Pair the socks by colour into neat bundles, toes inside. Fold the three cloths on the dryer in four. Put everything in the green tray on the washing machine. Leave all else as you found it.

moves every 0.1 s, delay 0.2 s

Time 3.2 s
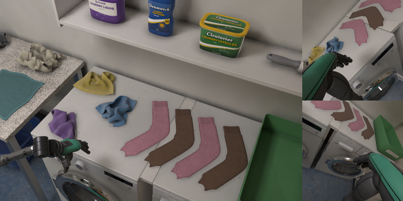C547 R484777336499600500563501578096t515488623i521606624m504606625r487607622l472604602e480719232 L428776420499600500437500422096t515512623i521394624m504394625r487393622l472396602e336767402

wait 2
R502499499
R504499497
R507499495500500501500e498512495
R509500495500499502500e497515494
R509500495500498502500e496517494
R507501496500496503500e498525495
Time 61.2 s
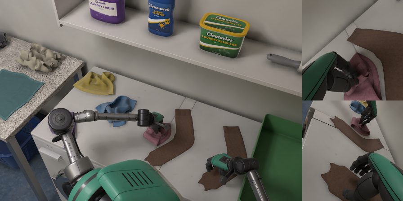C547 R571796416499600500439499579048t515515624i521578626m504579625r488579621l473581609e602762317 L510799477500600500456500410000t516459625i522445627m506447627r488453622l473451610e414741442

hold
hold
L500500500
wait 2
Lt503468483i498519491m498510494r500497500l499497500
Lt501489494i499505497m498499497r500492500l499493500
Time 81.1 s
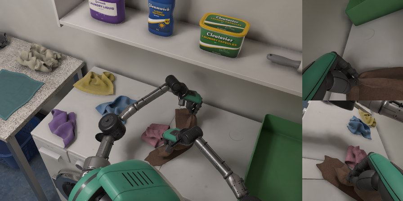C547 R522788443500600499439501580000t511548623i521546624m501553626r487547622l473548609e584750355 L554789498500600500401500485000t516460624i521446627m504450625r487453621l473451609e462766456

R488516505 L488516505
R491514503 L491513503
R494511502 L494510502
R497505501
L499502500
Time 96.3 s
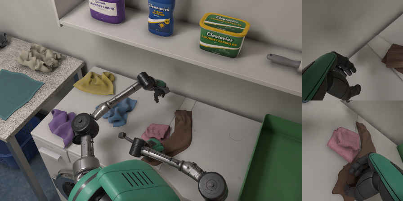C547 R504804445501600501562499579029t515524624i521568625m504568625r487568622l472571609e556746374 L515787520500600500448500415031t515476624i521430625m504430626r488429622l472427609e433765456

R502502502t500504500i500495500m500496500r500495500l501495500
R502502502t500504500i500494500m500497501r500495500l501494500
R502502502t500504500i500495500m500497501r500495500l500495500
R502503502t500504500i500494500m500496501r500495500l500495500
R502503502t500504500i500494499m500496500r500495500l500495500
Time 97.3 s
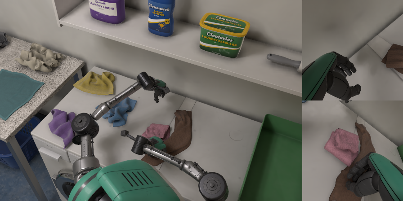C547 R506804448501600501562499579003t515535625i521552625m504554625r487553622l472554609e557747374 L515787520500600500448500415031t515476624i521430625m504430626r488429622l472427609e433765456

R500502500t500507500m500495500
Rt500508499
Rt500509499m500497500
Rt500507499m500499500
Rt502519493i499491496m500496498
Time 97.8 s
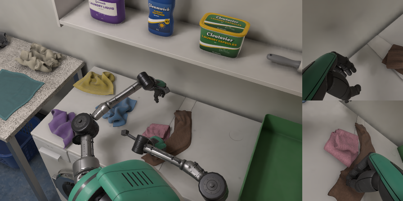C547 R506804448501600501562499579000t515539626i521548625m504548626r487547622l472549609e557747374 L515787520500600500448500415031t515476624i521430625m504430626r488429622l472427609e433765456

Rt504533484i497483492m501492495
Rt506541476i496478488m501489494
Rt506537478
Rt506534479
R502499500e503504500
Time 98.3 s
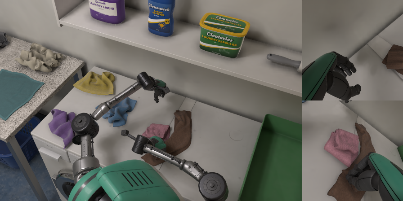C547 R506804448501600501562499579000t514548623i523549625m506547625r487547622l472549609e557747374 L515787520500600500448500415031t515476624i521430625m504430626r488429622l472427609e433765456

R504495501e505506500
R507490502499499501500e505502499
R509487504499498501500
R512483505500498500500
R514484505500498500500
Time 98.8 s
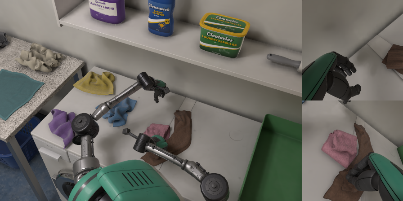C547 R508801449500600499561501579000t515548623i523549625m506547625r487547622l472549609e559748374 L515787520500600500448500415031t515476624i521430625m504430626r488429622l472427609e433765456

R515484505500497500500
R517486506500496500500
R518486508500497500500
R519487508500497500500
R519488509500496500500t501501500i498498499m498502500r500504500l500504500
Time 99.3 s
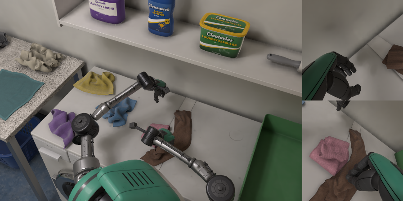C547 R515794452500600500557500582000t515548623i523549625m506547625r487547622l472549609e562746371 L515787520500600500448500415031t515476624i521430625m504430626r488429622l472427609e433765456

R519491509500496500500
R518494510500496500500t500500499i499498499m498503500e506499496
R518497511501496500500t500502498
R518499512501495500500i500496499
R518503513500495500500t500499499i500497499m499502501
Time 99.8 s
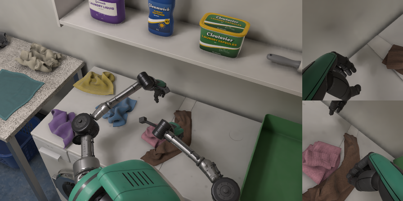C547 R525789457500600499551501586000t514546623i522552626m504549625r487550622l472553609e566746369 L515787520500600500448500415031t515476624i521430625m504430626r488429622l472427609e433765456

R518505514500495500500t500500499
R517508514500495500500t500499500i499499499
R515509514500495500500t501502499i500501500
R514510513501496500500
R512512512501497500500t501503499
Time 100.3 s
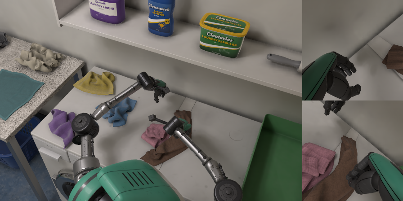C547 R534792465500600499543501590000t513542623i522549625m503551626r487551622l472553609e569751369 L515787520500600500448500415031t515476624i521430625m504430626r488429622l472427609e433765456

R512513511500497500500m501499500
R509514509
R507513507
R505511505501499500500
R503507503
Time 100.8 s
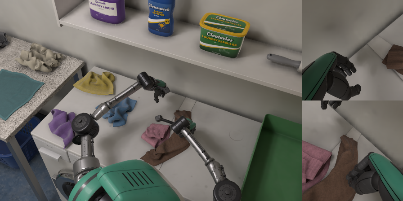C547 R539799470500600499539501592000t512542623i522549625m503551626r487551622l472553609e569756371 L515787520500600500448500415031t515476624i521430625m504430626r488429622l472427609e433765456

R501503501m500499499
Rt501502499
Ri501502501
hold
Ri501503501m500499500
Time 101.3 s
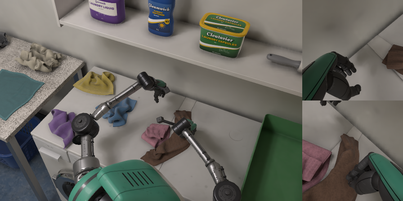C547 R540801471499600500538501592000t513542623i522549625m503550625r487551622l472553609e569757371 L515787520500600500448500415031t515476624i521430625m504430626r488429622l472427609e433765456

R498496498500501500500t500497500i501506501m500503500r500505500l500504501
R494492495500502499500t500484502i501516502m499515502r500515501l499514501
R489487491500503499500t500475501i501524501m500521501r500518500l499521500
R485483488500503500500t500477501i500523501m501521500r500519500l501515500
R480484485500504500500t501487500i499515499l501509499
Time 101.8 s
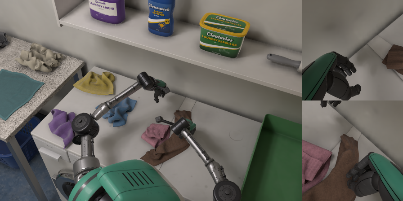C547 R538798469500600500540500592020t513529624i524563629m503564627r487564622l471566610e569755371 L515787520500600500448500415031t515476624i521430625m504430626r488429622l472427609e433765456

R477489483500505500500i498506498m501505499r500507500l501507499
R474495481500505500500t501499500
R473498480500505500500
R471499480500505500500t501501500e493491501
R470500480499504500500e491491502
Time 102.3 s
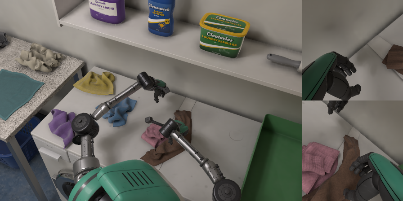C547 R527793460500600500548500588045t514516624i522577626m504576626r487576622l472579609e568751370 L515787520500600500448500415031t515476624i521430625m504430626r488429622l472427609e433765456

R469501479499504500500i499499499e490492503
R470503479499504500500
R471502481500504500500
R474501483500503500500
R478501486500502500500
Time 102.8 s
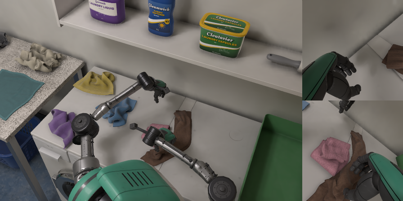C547 R512794450500600500554500584044t515517624i521576625m504576626r487576622l472579609e563748372 L515787520500600500448500415031t515476624i521430625m504430626r488429622l472427609e433765456

R484502489500502500500
R491501494
hold
hold
hold
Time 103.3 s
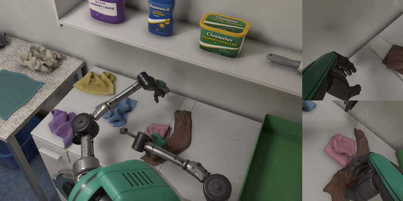C547 R505795446500600500557499582044t515517624i521576625m504576626r487576622l472579609e560747373 L515787520500600500448500415031t515476624i521430625m504430626r488429622l472427609e433765456

R499501500
R499503499500501500500
R498506499501502499500
R498507498502502498500
R497509498503502498500
R497509498503502498500
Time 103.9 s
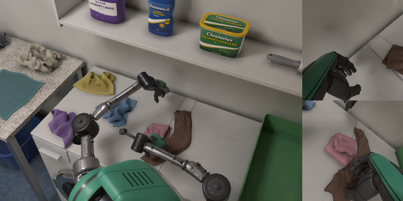C547 R504797445502600502558498581044t515517624i521576625m504576626r487576622l472579609e559748374 L515787520500600500448500415031t515476624i521430625m504430626r488429622l472427609e433765456

R497509498503503498500e496498501
R498508498
R498506499501502499500
R499504499501501499500
R499502499501501499500
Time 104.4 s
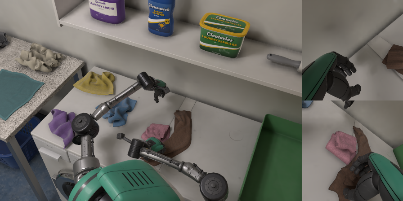C547 R503801445504600505561493579044t515517624i521576625m504576626r487576622l472579609e557748374 L515787520500600500448500415031t515476624i521430625m504430626r488429622l472427609e433765456

hold
R500500500
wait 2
R500501500
R500505500
R500508500
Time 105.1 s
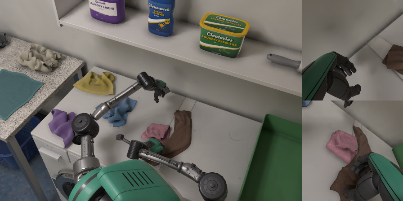C547 R503802445505600506562492578044t515517624i521576625m504576626r487576622l472579609e557748375 L515787520500600500448500415031t515476624i521430625m504430626r488429622l472427609e433765456

R500509500
R500506500
Rm500501500
R500503500t501500501r500501499
hold
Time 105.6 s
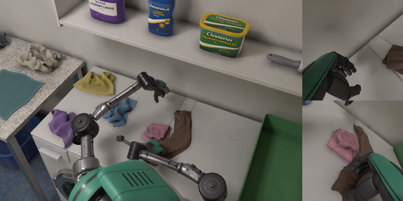C547 R503804445505600507562492578043t514517624i521576625m504576625r487576622l472579609e557749375 L515787520500600500448500415031t515476624i521430625m504430626r488429622l472427609e433765456

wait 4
Rt502500500
hold
hold
Rt501505500i500496500m500495500r500496501l500495500
R501503500
R501503501i500496500m500495500r500495500l500495500
Rt500504500i500496500m500495500r500495500l500495500
R501503501t500504500i500496500m500495500r500495500l500495500
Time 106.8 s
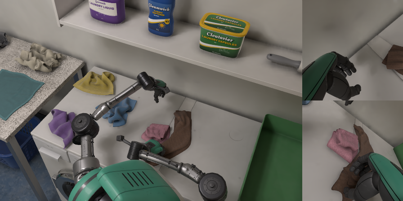C547 R503804445505600506562492578038t515520624i521574625m504573625r487574622l472575609e557749375 L515787520500600500448500415031t515476624i521430625m504430626r488429622l472427609e433765456

R501503501t500504500i500496500m500495500r500495500l500495500
R502503501t500504500i500496500m500495500r500495500l500495500
Rt500504500i500496500m500495500r500495500l500495500
R501503501t500504500i500496500m500495500r500495500l500495500
R501503501t500504500i500496500m500495500r500495500l500495500
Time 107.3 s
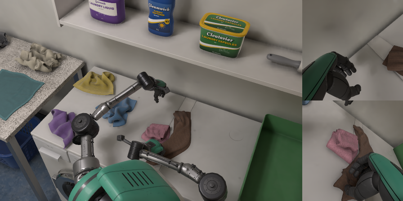C547 R504804445505600506562492578025t515526624i521567625m504566625r487566622l472567609e557750375 L515787520500600500448500415031t515476624i521430625m504430626r488429622l472427609e433765456

R501504501t500504500i500496500m500494500r500495500l501495500
Rt500505500i500496500m500494500r500495500l501495500
R501503500t500505500i500496500m500494500r500494500l500495500
R501504500t500505500i500496500m500494500r500494500l500495500
R501504500t500506500i500496500m500494500r500494500l500495500
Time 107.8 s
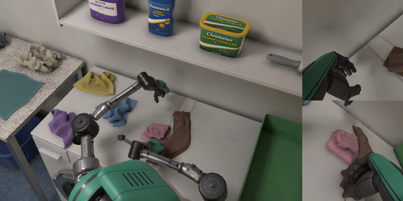C547 R504804446505600507562491578014t515531625i521561625m504559626r487559622l473559609e557750375 L515787520500600500448500415031t515476624i521430625m504430626r488429622l472427609e433765456

Rt500506499i500496500m500499499r500494500l500495500
Rt500507499i500495500r500494500l500495500
R500504499t500508499i500495500r500494499l500496500
Rt501505499i500493499
Rt501510497i500494498m500498500r501499499l500501500
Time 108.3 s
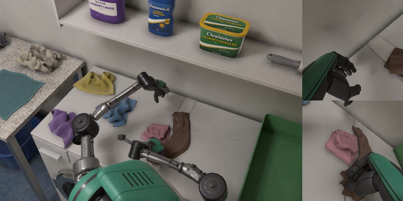C547 R505804446506600507562491578006t514535625i521557626m504555625r487551622l472552609e557750375 L515787520500600500448500415031t515476624i521430625m504430626r488429622l472427609e433765456

Rt503525490i499486494m500493498l500501500
Rt505537481i498479490m501490495
Rt506539479i498477489m501489495
Ri498478489
R500503500
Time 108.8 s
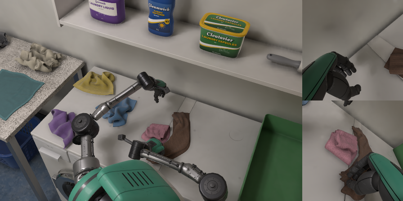C547 R505804446506600507562491578001t515538624i522555626m505555625r488550622l472550609e557750375 L515787520500600500448500415031t515476624i521430625m504430626r488429622l472427609e433765456

R501501501499500501500
R503499502498499501500
R505496503498499502500
R506492503497499502500m500488494
R507489504497499503500
R507488505497499502500
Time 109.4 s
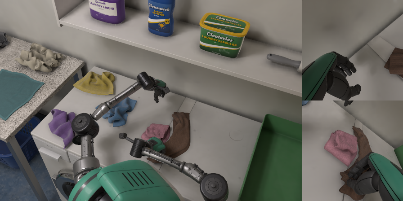C547 R506803447504600505561494579001t514539624i520555626m505556626r488550622l472550609e558750375 L515787520500600500448500415031t515476624i521430625m504430626r488429622l472427609e433765456

R507489504497499502500r500499500
R506490504498499502500
R504492503
R503495502499499501500
hold
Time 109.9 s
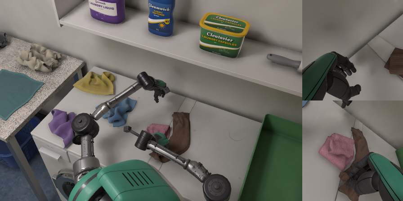C547 R509797449500600500560500580001t514539624i520554626m504556626r488549622l472550609e560749374 L515787520500600500448500415031t515476624i521430625m504430626r488429622l472427609e433765456

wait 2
R500499499
R503497500
R506494501
R510491502500499500500
R513488502500498500500e508493493
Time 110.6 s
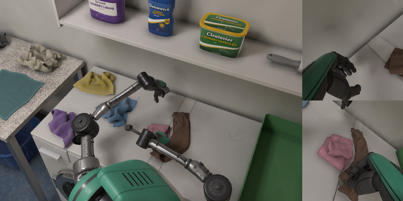C547 R510796450500600499559501581001t514539624i520554626m504556626r488549622l472550609e561749373 L515787520500600500448500415031t515476624i521430625m504430626r488429622l472427609e433765456

R516487503501497500500
R518487504501497500500
R518489506501497500500
R519491507500496500500
R519494508500496499500
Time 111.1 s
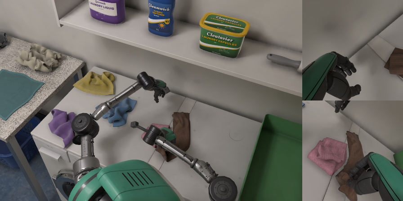C547 R517791451500600500556500583001t514539624i520554626m504556626r488549622l472550609e565747370 L515787520500600500448500415031t515476624i521430625m504430626r488429622l472427609e433765456

R519496508500496499500
R518499509500496500500
R518501510500495500500
R518504512500494500500
R518506513501494500500e506505498
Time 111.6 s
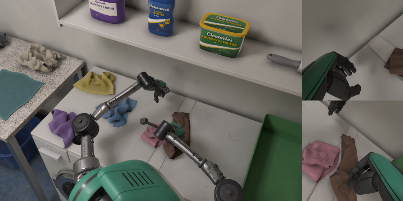C547 R526788455500600500550500587001t515539624i520554626m504556626r488549622l472550609e569748368 L515787520500600500448500415031t515476624i521430625m504430626r488429622l472427609e433765456

R517507513501495500500
R515509512500496500500
R513511512500497500500
R512513512500497500500
R509514510
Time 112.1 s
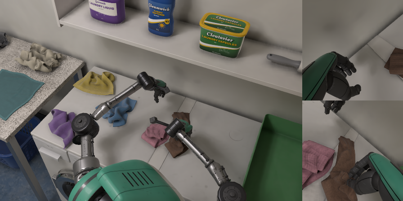C547 R535792462500600500541500591001t515539624i520554626m504556626r488549622l472550609e571752368 L515787520500600500448500414031t515476624i521430625m504430626r488429622l472427609e433765456

R508513508501498500500
R505511506
R504508504
R501504502
hold
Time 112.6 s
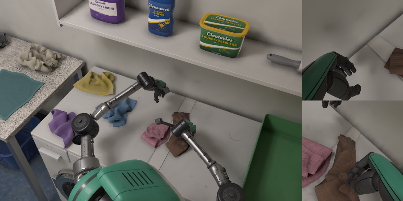C547 R539798467500600501538500592001t515539624i520555626m504556626r488549622l472550609e572756369 L515787520500600500448500415031t515476624i521430625m504430626r488429622l472427609e433765456

R500500500
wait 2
R499496500499498500500
R497491499499496500500
R495486499500494500500
R495484500500492500500
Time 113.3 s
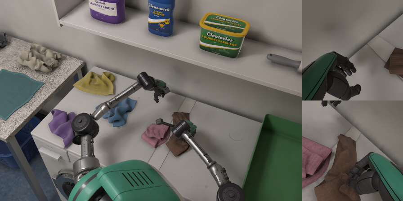C547 R539799467500600500538500593001t515539624i520555626m504556626r488549622l472550609e572756369 L515787520500600500448500415031t515476624i521430625m504430626r488429622l472427609e433765456

R495483501500491500500
R494485501500490500500e498494500
R495490502500490500500e498496501
R496495504500490500500e498501502
R499504508500490500500e497507505
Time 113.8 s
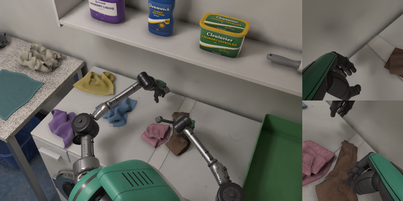C547 R537791468500600500523500597001t515539624i520555626m504556626r488549622l472550609e571754369 L515787520500600500448500415031t515476624i521430625m504430626r488429622l472427609e433765456

R501509512500490500500e495508506
R502513511500493500500
R502514508500496500500
R502514504
R502512501
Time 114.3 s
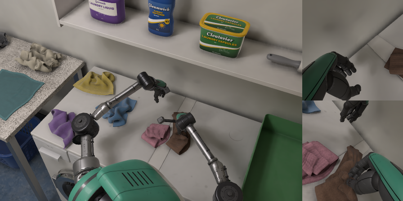C547 R536793472500600499508501600001t516539624i520555626m504555626r488549622l472550609e569757371 L515787520500600500448500415031t515476624i521430625m504430626r488429622l472427609e433765456

R501510500
R501507499
R501504499i499477489
hold
R500500500
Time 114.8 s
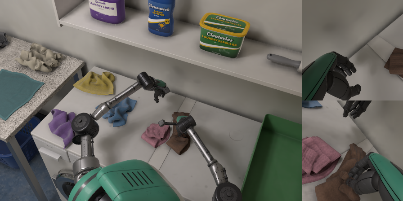C547 R537799473500600499507501600001t516540624i520555626m504555625r488549622l472550609e570760371 L515787520500600500448500415031t515476624i521430625m504430626r488429622l472427609e433765456

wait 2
R500500500
Rt503529485i498483492m501493496r499503500l500503500
Rt500509495i499498497m500502498r500508500l499511501
Rt499491500i500510500m500510500r500517500l500517500
Rt499486501i500512500m500511501r501513500
Rt499484501i500512500m500510500r500510500l501507499
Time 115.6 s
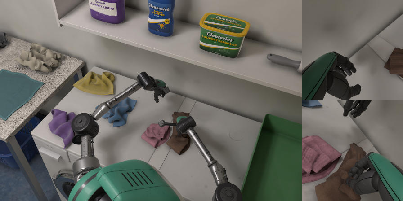C547 R537799473500600499507500600001t516540624i521556626m504557625r487552622l472554610e570760371 L515787520500600500448500415031t515476624i521430625m504430626r488429622l472427609e433765456

Rt499491501i500505500m500504500r500505500l501504500
Rt500498500i500501500
Rm500499500l500502500
Ri500499500m500499500
hold
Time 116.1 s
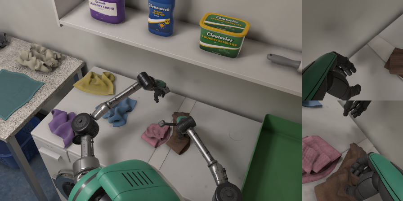C547 R537800473500600499507501600027t515526624i521568625m504568625r488567621l473570609e570760371 L515787520500600500448500415031t515476624i521430625m504430626r488429622l472427609e433765456

hold
R500494501 L502500498500499500500t500502500i500498500m500498500r500498500l500498500
R500489503 L505500497500497500500
R500482504 L509501495500495501500
R502479504501500500500 L513501493500493501500
R504478498 L518502490500491500500
R507481491500499500500e508486490 L522503488500488500500
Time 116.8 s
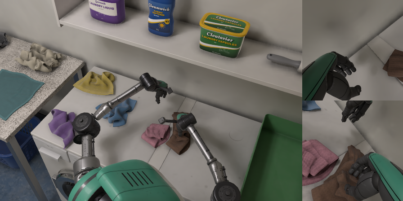C547 R537795474500600499507501600026t515526624i521567625m504567625r488567621l472570609e568759372 L517787519500600500452500412034t514478624i521428625m504428626r488427622l472425609e434765456

R513485480500497500500e520487483 L526505486500485500500
R518487473500496500500e528492476 L527506485500484500500
R521491469e531499473 L525506486500486500500
R521494469500498500500e528500474 L521506488500489500500
R520498471e525501475 L517507490499492500500
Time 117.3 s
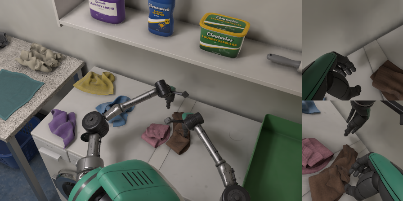C547 R545786465500600501503499600026t515526624i521567625m504567625r488568621l472570609e578754363 L530790512500600500476500403035t514478624i521428625m504428626r488427622l472425609e446764457

R518499472e522501476 L515508490499493500500
R518500473e520502476 L514507491500494500500
R518499473e519502474 L512506491500495500500
R519499473 L511507491500496500500
R518500473 L508508492500496500500
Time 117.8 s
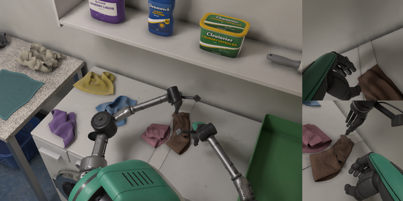C547 R553786452500600501502499600026t515526624i521567625m504567625r488568621l472570609e587754353 L537793508500600500487500401035t514478624i521428625m504428626r488427622l472425609e453764457

R517500475 L507507494
R515500478 L504506496500498500500
R511499484 L502504497
R508500488 L501503497
hold
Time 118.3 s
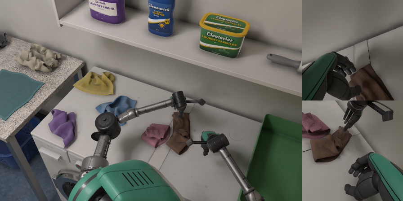C547 R562786440500600501502499600026t515526624i521567625m504567625r488568621l472570609e595756340 L541797505500600500493500400035t514478624i521428625m504428626r488427622l472425609e457765457

hold
R500499500 L500500500
hold
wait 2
L501499502t501497500i500503500m500504500r500503500l500502500
L502500504499500500500t501494500i500505500m500506500r500505500l500505500
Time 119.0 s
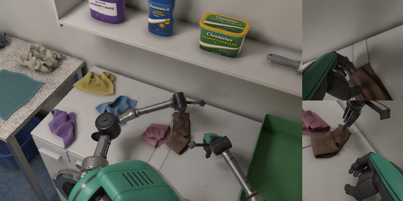C547 R563786438500600500502500600026t515526624i521567625m504567625r488568621l472570609e597757337 L541798504500600500493500400035t514478624i521428625m504428626r488427622l472425609e457765457

L504500507i500505500r500505500
L505501509498500501500t500495499i500502499m500502499r500504500l500504500
L505502510498500501500t501486496i500507498m500504498r500502500
L505504509498500500500t500497500i500502500m500502500
L503506507498500500500t500493498i500505499m500503499
